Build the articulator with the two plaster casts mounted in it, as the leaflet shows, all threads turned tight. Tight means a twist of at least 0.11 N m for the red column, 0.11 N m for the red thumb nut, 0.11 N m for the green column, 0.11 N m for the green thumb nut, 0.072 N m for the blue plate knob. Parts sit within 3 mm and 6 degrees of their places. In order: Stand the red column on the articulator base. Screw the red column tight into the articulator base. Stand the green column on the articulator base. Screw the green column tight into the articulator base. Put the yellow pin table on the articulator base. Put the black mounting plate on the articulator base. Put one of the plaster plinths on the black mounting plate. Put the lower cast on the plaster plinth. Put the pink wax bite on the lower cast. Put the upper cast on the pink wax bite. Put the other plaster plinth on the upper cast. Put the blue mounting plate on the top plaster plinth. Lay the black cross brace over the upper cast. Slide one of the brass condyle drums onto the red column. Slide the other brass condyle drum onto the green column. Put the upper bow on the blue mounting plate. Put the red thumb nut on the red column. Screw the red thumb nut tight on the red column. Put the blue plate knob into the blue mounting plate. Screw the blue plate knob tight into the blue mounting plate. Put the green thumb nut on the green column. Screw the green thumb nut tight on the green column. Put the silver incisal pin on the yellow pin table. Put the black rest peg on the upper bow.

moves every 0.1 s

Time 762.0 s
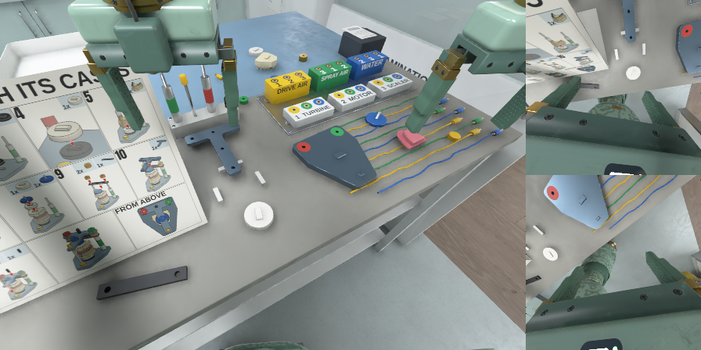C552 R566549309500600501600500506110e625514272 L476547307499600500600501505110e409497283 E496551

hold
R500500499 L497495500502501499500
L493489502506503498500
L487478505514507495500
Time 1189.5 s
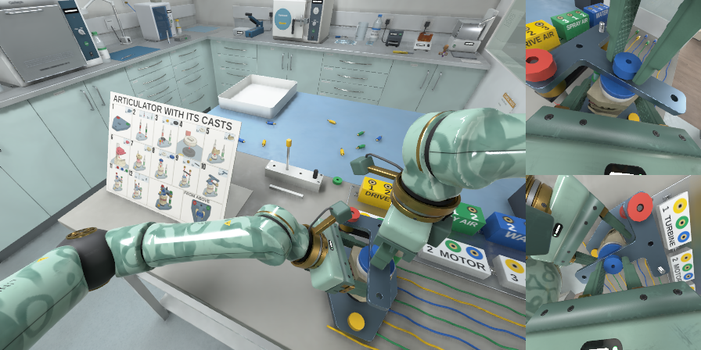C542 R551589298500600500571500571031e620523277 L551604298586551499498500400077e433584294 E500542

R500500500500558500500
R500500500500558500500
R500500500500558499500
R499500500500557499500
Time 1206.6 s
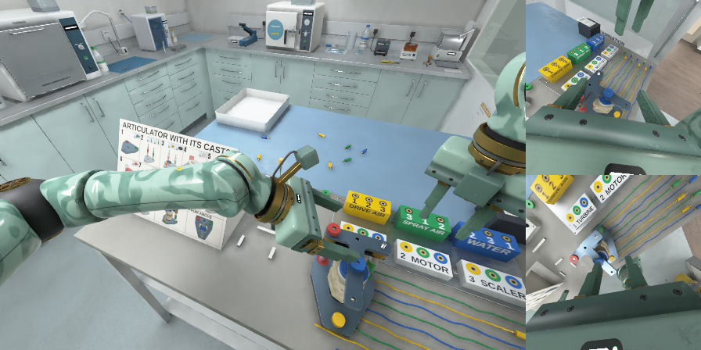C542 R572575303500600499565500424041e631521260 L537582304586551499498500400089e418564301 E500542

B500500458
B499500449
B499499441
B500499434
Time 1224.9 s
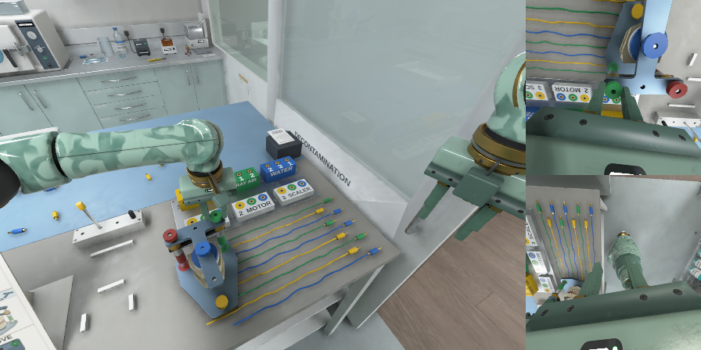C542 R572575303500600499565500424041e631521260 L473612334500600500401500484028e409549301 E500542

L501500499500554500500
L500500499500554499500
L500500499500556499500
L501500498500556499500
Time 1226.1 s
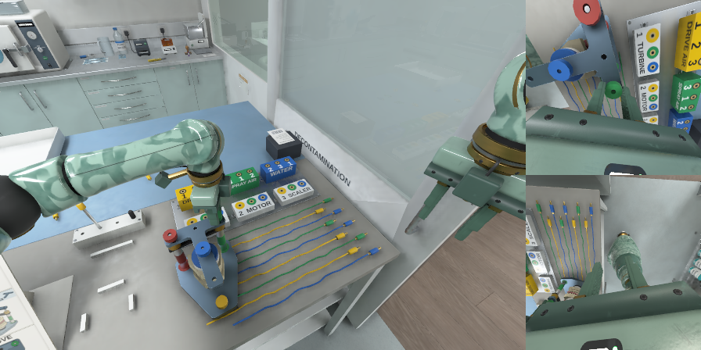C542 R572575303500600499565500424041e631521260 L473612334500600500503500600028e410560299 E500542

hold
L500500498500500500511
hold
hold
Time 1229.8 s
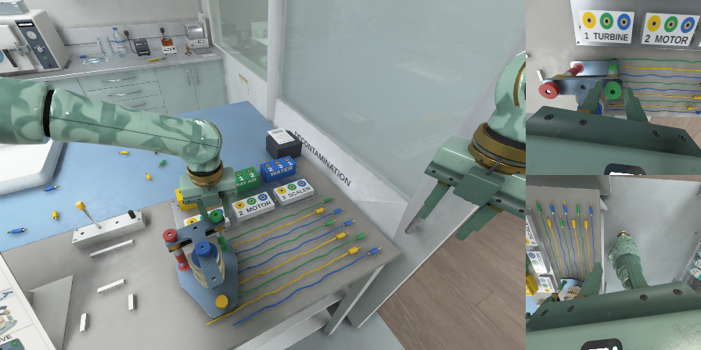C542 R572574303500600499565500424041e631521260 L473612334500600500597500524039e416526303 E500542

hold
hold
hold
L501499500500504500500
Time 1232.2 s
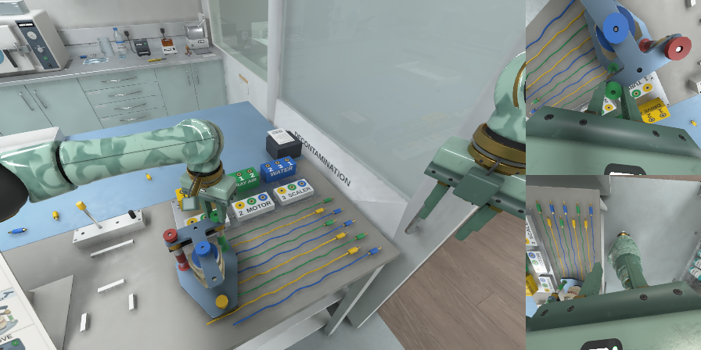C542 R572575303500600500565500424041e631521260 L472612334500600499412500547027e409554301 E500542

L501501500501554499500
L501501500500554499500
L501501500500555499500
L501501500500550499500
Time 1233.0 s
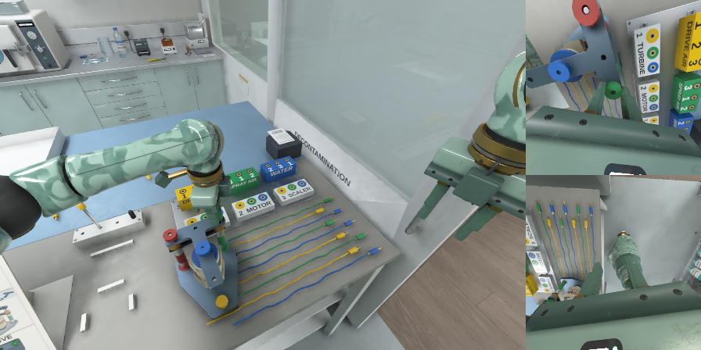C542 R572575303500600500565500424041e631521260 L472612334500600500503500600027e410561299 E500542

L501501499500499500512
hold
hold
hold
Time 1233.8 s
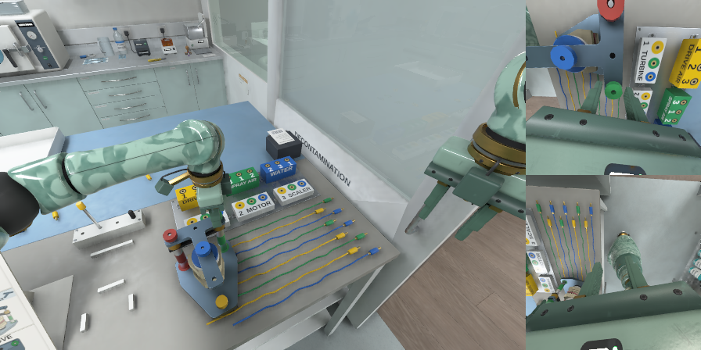C542 R572575303500600500565500424041e630521260 L473612334500600500468500595039e409558300 E500542

L500500500500447500500
L500499500500446500500
L500499499500446500500
L500499499500445500500
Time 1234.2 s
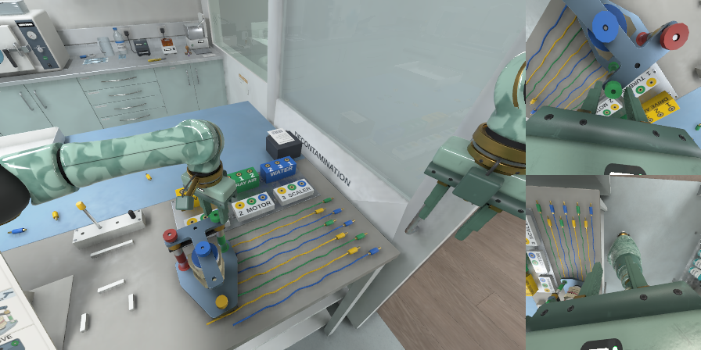C542 R572575303500600500565500424041e630521260 L473612334500600500409500541039e409553301 E500542

L500499500500446500500
L500500500500447500500
L500500500499446500500
L500499500499446500500e501483502
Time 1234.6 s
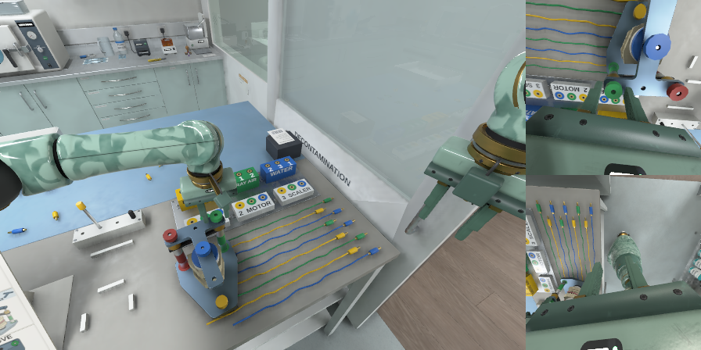C542 R572575303500600499565500424041e630521260 L473612334500600500408500461039e409549301 E500542

L500499499500445500500
L500499499500447501500
L500499500500446500500
L500499500500446500500
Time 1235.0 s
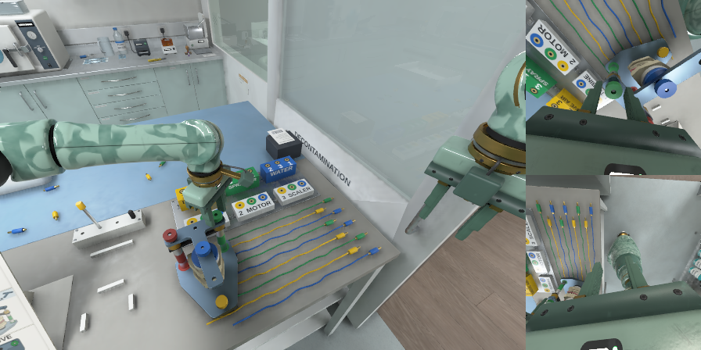C542 R572574303500600500565500424041e630521260 L473612334500600500467500406039e410542302 E500542

L500499500499446500500
L500500500499446500500
L500500500500446500500
L500499499500447500500
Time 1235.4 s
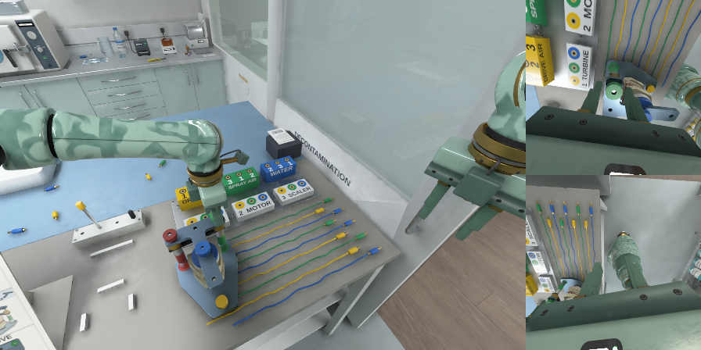C542 R572574303500600499565500424041e630521260 L473612334500600500547500412039e411536303 E500542

L500499499500446500500
L500499499500446500500
L500499500500446500500
L500499500500447500500
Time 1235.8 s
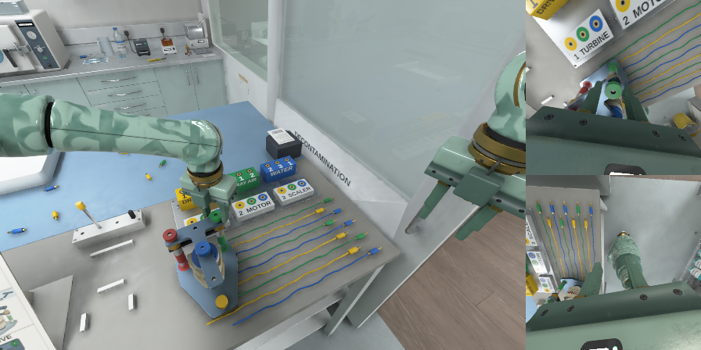C542 R572574303500600499565500424041e630521260 L473612334500600500597500475039e414530303 E500542

L500500500500450500500e508484500
L500500500500469500500
hold
L500499499
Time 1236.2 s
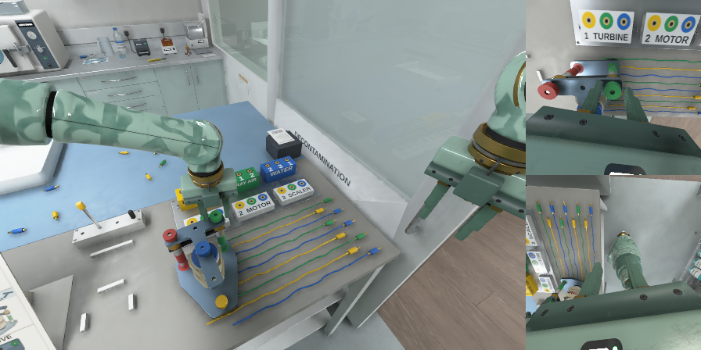C542 R572575303500600500565500424041e630521260 L473612334500600500597500524039e416526303 E500542

L500499499500500499500
hold
hold
L500500500500500500484
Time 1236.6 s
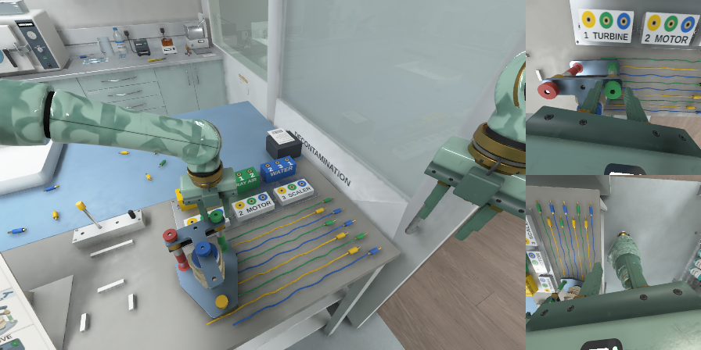C542 R572574303500600499565500424041e630521260 L473612334501600500597499524039e416526303 E500542

hold
hold
hold
L501499499500504500500
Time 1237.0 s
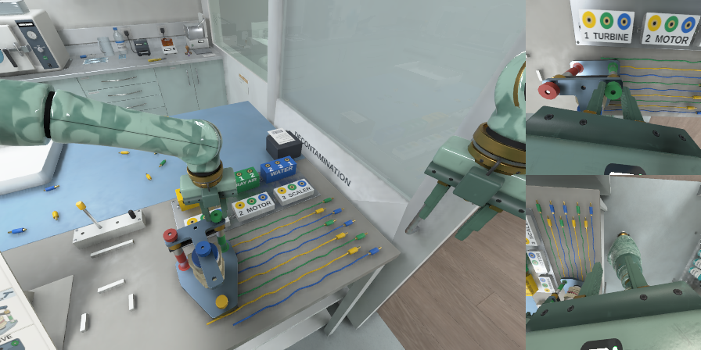C542 R572574303500600500565500424041e631521260 L473612334500600500597500524029e416526303 E500542

L501499499500523500492
L501499499500544500500
L500500499500553500500
L500500499500555500500
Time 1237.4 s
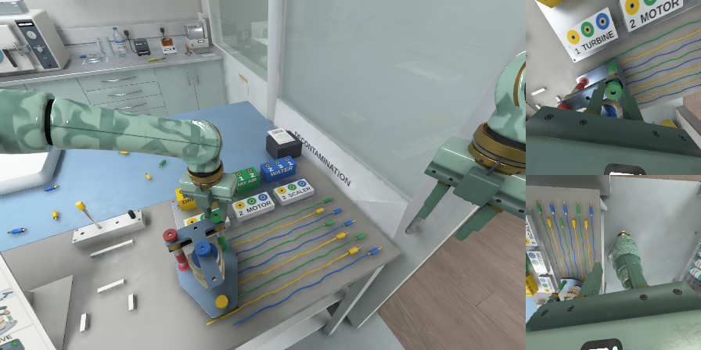C542 R572574303500600499565500424041e631521260 L473612334500600500595500470029e413531303 E500542

L500500499500555500500
L500500499500555500500
L500500499500554500500
L500500500500553500500
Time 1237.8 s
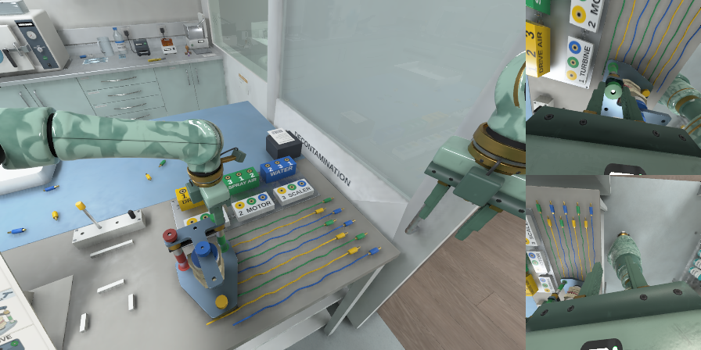C542 R572574303500600500565500424041e630521260 L473612334500600499541499409029e411537303 E500542

L500500500501554500500
L499500500501555500500
L499500500500554500500e498509499
L499500500500554500500
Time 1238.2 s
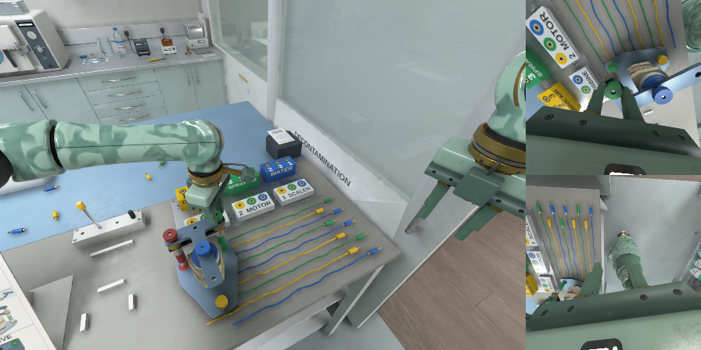C542 R572575303500600500565500424041e630521260 L473612334500600499461499408029e410543302 E500542

L499500500500554500500
L499500500500554499500
L500500500501554499500
L500500500501553500500
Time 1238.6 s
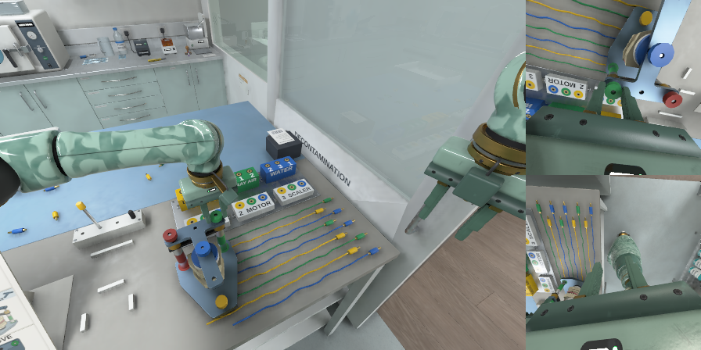C542 R572575303500600499565500424041e630521260 L473612334500600499406500467029e409548302 E500542

L500500501501554500500
L500500500500555499500
L500500500500554499500
L500500500501553499500
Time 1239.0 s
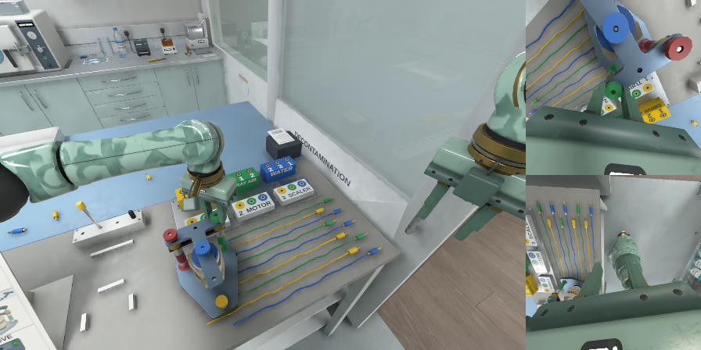C542 R572575303500600500565500424041e630521260 L472612334500600499412500547029e409554301 E500542

L500500500501554499500
L501500500500554499500
L501500500500554500500
L501500500500550500500
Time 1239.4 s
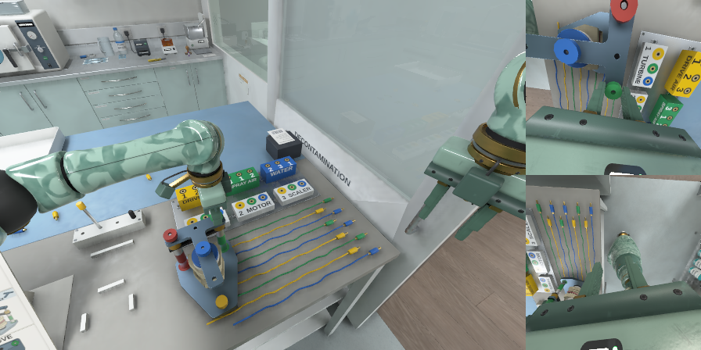C542 R572575303500600500565500424041e631521260 L473612334500600500475500597029e410559300 E500542

L501500499500531499500
L501500499500511499500
hold
hold
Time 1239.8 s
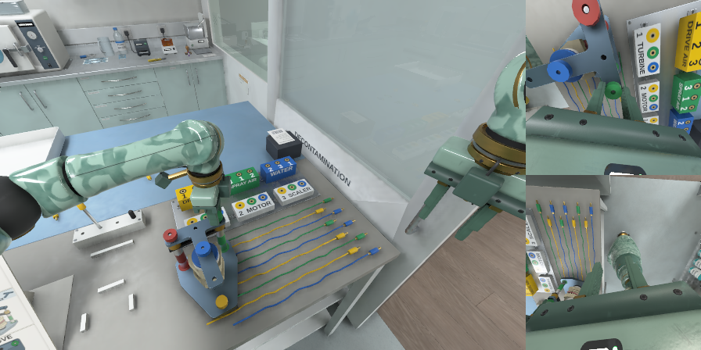C542 R572575303500600500565500424041e631521260 L473612334500600500503500600029e410561299 E500542

L501500499500500500510
hold
hold
hold
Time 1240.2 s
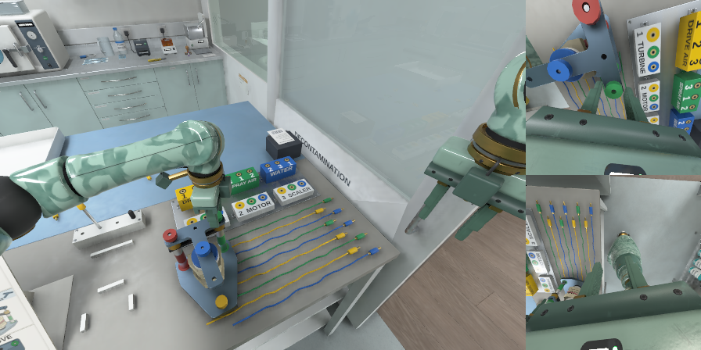C542 R572575303500600499565500424041e630521260 L473612334500600500503500600039e410561299 E500542

L499500500500496500500
L499500500500477500500
L500500500499456500500
L500499500499447500500
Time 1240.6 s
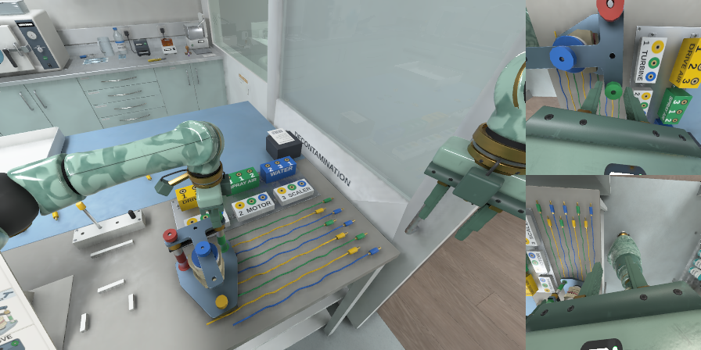C542 R572575303500600500565500424041e631521260 L473612334500600499468501595039e409559300 E500542

L500499500500446501500
L500499499500446501500
L500499499500447500500
L500499500500446500500
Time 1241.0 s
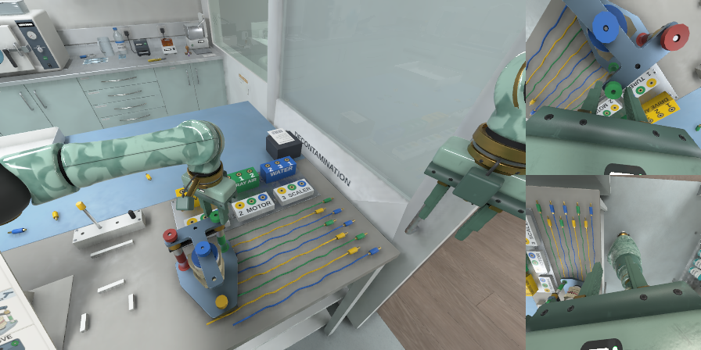C542 R572575303500600500565500424041e630521260 L473612334500600500409500541039e409554301 E500542

L500499500500446500500
L500500500500445500500
L500499500500446500500
L500499499500446500500
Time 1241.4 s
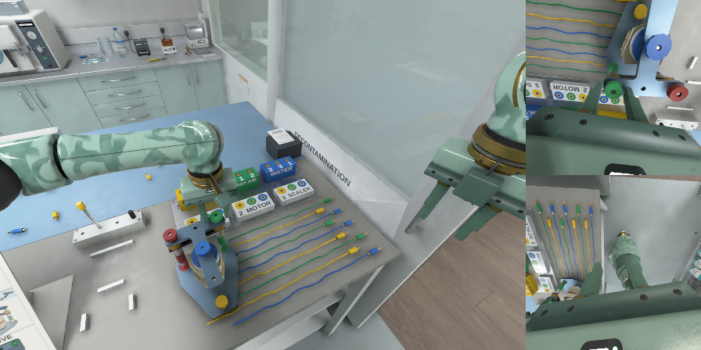C542 R572575303500600499565500424041e630521260 L473612334500600500408500460039e409548301 E500542

L500500499500446500500
L500499500499446500500e503484502
L500499500499447500500
L500499500500446501500
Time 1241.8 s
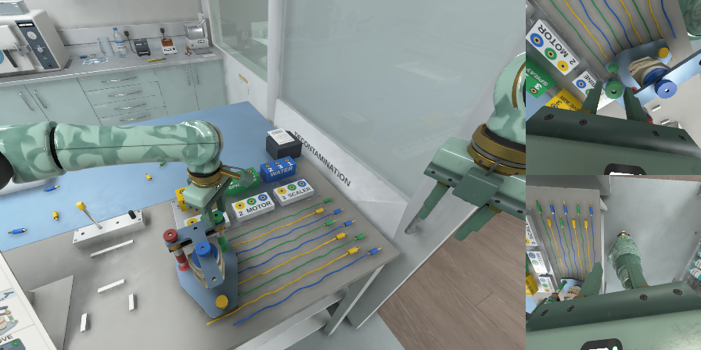C542 R572575303500600500565500424041e630521260 L473613334501600500467500406039e410543302 E500542

L500500499500446500500
L500499499500446500500
L500499500499445500500
L500500500499446500500
